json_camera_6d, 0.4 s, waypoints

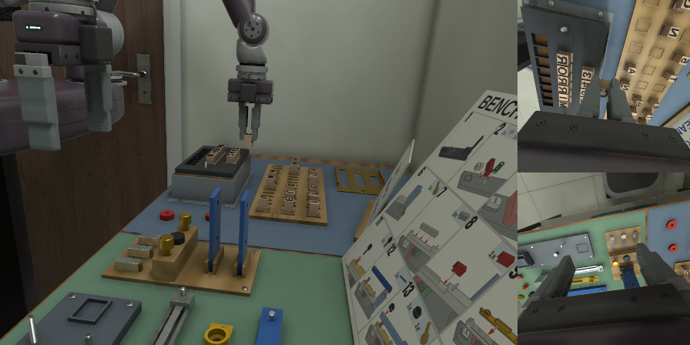R -215 -51 431, -5 95 30, 14 -29 95, 94. L -23 -87 843, -6 96 28, 99 9 -11, 16. Base. Camera 292, 5 -95 -30
{"right": {"position": [-0.215, -0.051, 0.431], "rotation": [-0.989, -0.093, 0.115, 0.138, -0.293, 0.946], "gripper": 0.094}, "left": {"position": [-0.023, -0.087, 0.843], "rotation": [0.132, -0.275, 0.952, 0.990, 0.092, -0.111], "gripper": 0.016}, "base": [0.000, 0.000, 0.000]}

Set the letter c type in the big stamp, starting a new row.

{"right": {"position": [-0.215, -0.051, 0.432], "rotation": [-0.989, -0.092, 0.115, 0.138, -0.294, 0.946], "gripper": 0.094}, "left": {"position": [-0.108, -0.077, 0.794], "rotation": [0.127, -0.242, 0.962, 0.987, 0.125, -0.099], "gripper": 0.000}, "base": [0.000, 0.000, 0.000]}
